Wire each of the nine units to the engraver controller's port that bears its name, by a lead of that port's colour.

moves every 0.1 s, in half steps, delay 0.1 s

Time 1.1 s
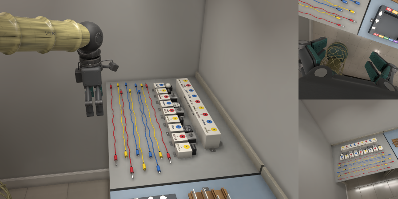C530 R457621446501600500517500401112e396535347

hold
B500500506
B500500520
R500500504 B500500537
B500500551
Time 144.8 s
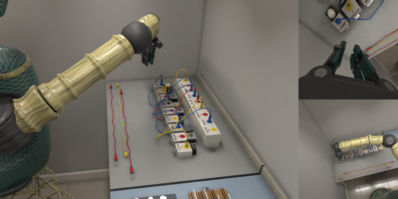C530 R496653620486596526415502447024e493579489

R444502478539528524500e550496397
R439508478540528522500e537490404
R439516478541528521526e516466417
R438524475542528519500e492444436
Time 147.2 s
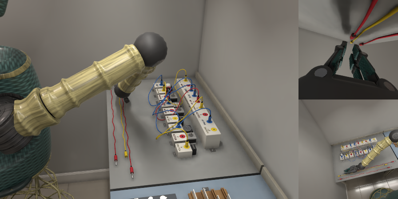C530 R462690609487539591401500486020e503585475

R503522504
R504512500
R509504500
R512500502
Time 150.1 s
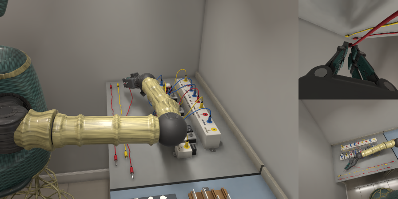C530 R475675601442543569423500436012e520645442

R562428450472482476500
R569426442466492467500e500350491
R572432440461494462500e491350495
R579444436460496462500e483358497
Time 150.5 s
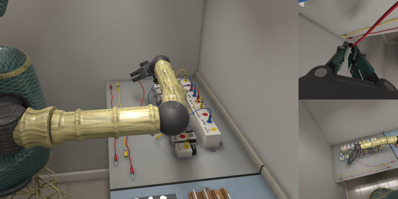C530 R489660589448568551430500429012e520619439

R585450433460496462500e478370499
R589454426461496460500e473382499
R593460424461498460500e471394498
R597470421460498457500e471408502
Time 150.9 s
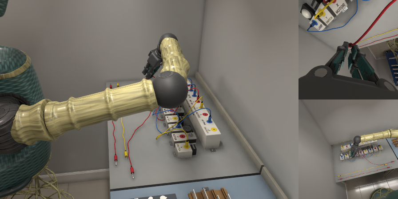C530 R506652576467589531432500427012e515595438

R599476420460496457500e470416504
R599484420462496458500e472428505
R599490417462498458500e474438506
R599500417462498458500e476446507
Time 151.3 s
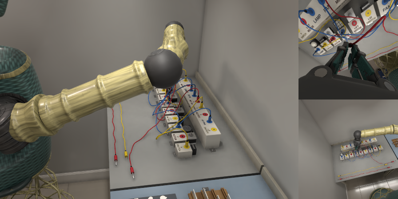C530 R530647556499600501434500425012e510580438

R597508421463498456500e478454511
R597518424467496461500e485470506
R597526424473496467500e493486496
R594540429482496479500e503504486
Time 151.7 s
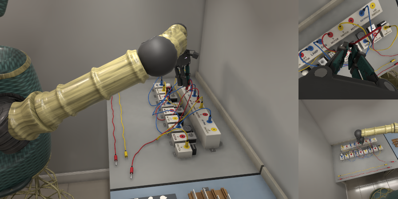C530 R551651539525594478436499423012e507575438

R583550441492498489500e512520479
R559548464e513526484
R533538482e510520494
R514520496e503508502
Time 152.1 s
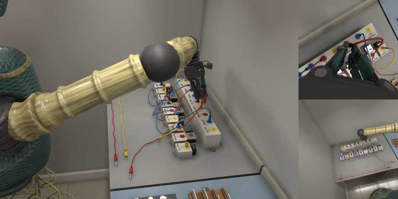C530 R564660531529592475436499423012e510580434

Re501502503
hold
hold
hold
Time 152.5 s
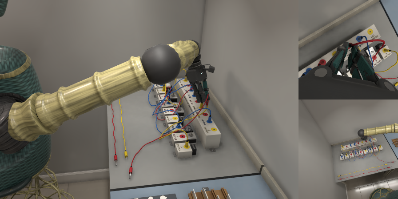C530 R565662531530592475436500423012e510580435

R498500499
hold
hold
R494500503497500501500
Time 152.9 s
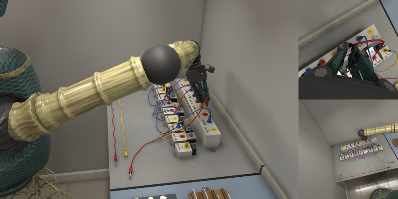C530 R565662531530592475436500423012e510580434

R484504505494500503500
R484512505491500504500
R492522502489500508500
R504524500492500507500
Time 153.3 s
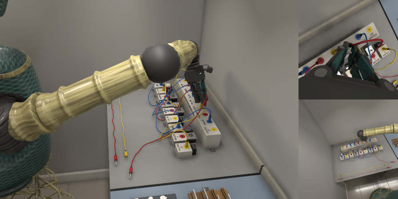C530 R562664531527591469436493423012e510580439

R516516500
R515504497497500501500e505514503
Re503508499
R500502500
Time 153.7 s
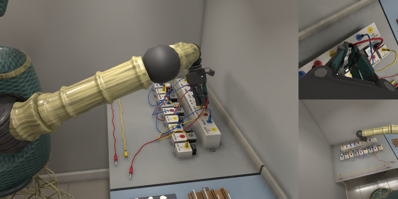C530 R564666531525591467437490423012e511583441

R499506502
R500512500
R500518500
R500522500
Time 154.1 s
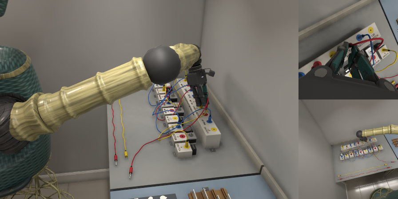C530 R565668531525591467437490423012e511584441

R500524500
R497526501
R498530499e507518499
R498530499e508520498
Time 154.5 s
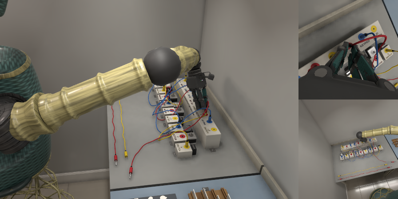C530 R565673531526591467436491423012e512585442

R501534498
R501528498501500503500
hold
hold
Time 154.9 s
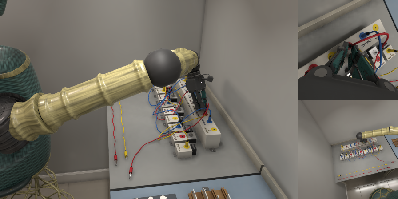C530 R564675531528590467436491423012e512586442

hold
R501512498
R501502498
R501498498
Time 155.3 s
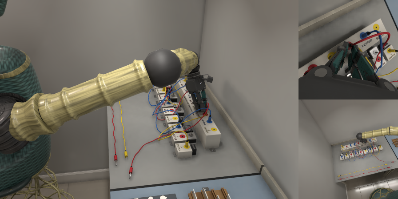C530 R564675531527590467436491423012e512586442

hold
hold
R500490500
R500482500
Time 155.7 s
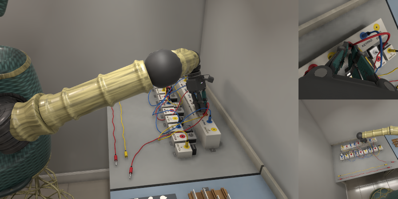C530 R564675531526591468437491423012e512586441

R500474500
R500466500e497490498
R500460500
R497462501
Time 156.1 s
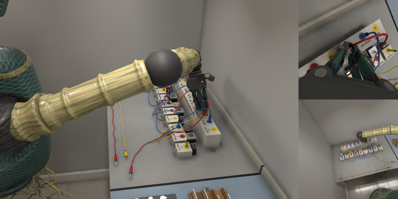C530 R565670531525591468437491423012e511584440

R497460501
R499456502e493484496
R502446501e492482493
R500444500e490478494
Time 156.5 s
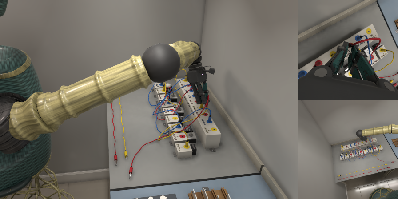C530 R564661531526591468437490423012e510580440

R498452499
R499468502
R499484502
R500496500
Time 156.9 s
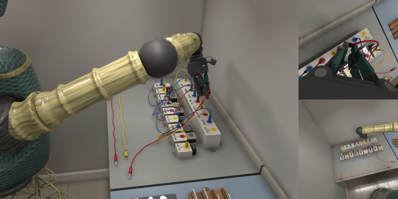C530 R564652531526591467437490423012e508576440

hold
hold
R509506500
R517514498
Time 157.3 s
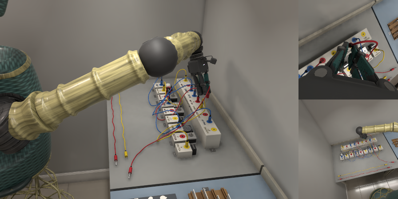C530 R565653531526591467437490423012e508577440

R520522497501500498500
R517528498e509520500
R509530500501500498500
R500532500501500498500
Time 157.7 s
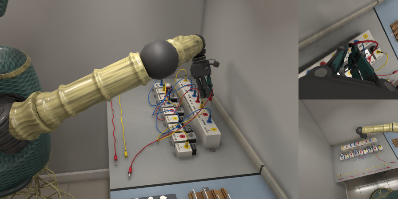C530 R569658531526591468436491423012e510580440

R486526501
R474516502501500498500
R467508502
R467508502e501500494
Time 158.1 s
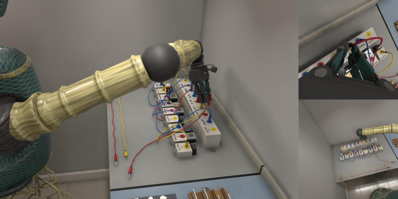C530 R565663531527591468436492423012e509580440

R482514504
R499520502
R512518500
R517512498
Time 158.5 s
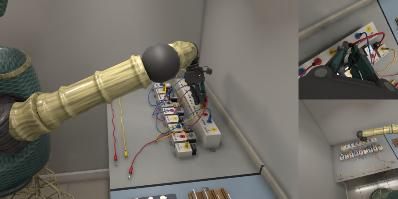C530 R563667531527591468436492423012e510582440

R512506500
hold
R499502502
R500506500
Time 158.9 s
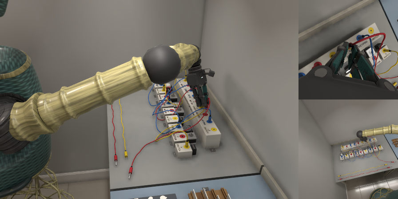C530 R565668531527591468436492423012e511582440

R500510500
R500514500
R498518499e505512498
R498520499e505514498
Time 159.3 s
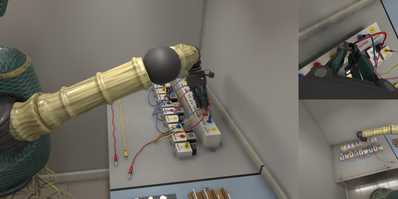C530 R565670531527591468436492423012e511584440

R498520499e504512500
R498522499
hold
hold
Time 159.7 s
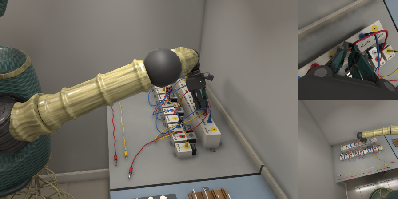C530 R565673531528591468436493423012e512585441

hold
hold
R501506498
R501502498501500503510
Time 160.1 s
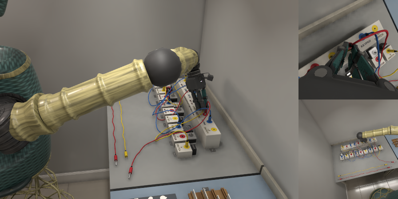C530 R565673531528591468436493423012e512585441

R501500498
hold
hold
hold
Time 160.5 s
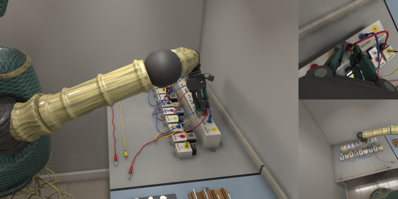C530 R565673531527591469436492423022e512585440

R500494500503500502500
R500486500510500508500
R501482498519500515500
R504482497529500523500e512526441
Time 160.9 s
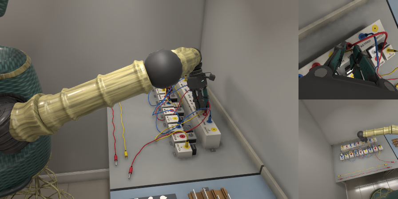C530 R565670531522594475437494423022e512586436

R507484492533502527500e515536433
R508486493533502527500e513538436
R506490494525502521500
R505494496516502513490
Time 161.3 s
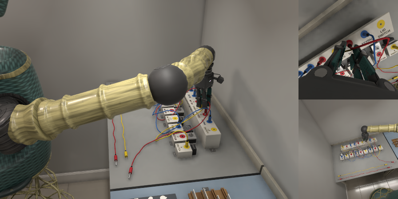C530 R566668530503600496437499423022e515593423

R503496499508502507490
R501498498503500502490
R498498499502500501496
R498498499500500500500
